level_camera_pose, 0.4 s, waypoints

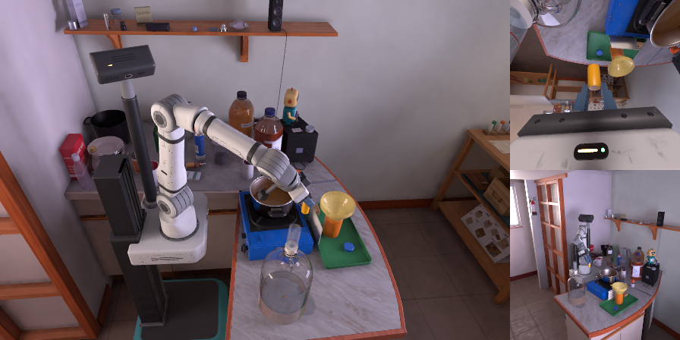R 195 720 732, 56 80 21, -36 0 93, 22. Base. Camera 2037, 2 63 77, 100 -4 0
R549680433556580521464500593022 B500500500

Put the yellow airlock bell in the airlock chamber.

R535663413560580500500501600001
